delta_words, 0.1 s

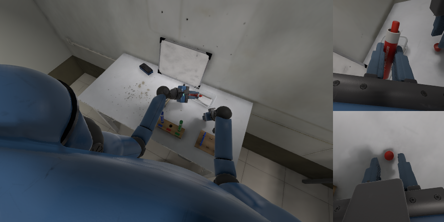R 267 793 394, -6 93 37, 99 0 14, 34. L 182 677 490, 89 39 22, -9 63 -77, 19. Base. Camera 1604, 0 87 49, 100 0 0

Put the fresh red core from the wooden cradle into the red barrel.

R down 1 tipaway 0 L left 19 up 7 near 9 tipnear 8 ccw 1 tipright 4 close 19 B500500500
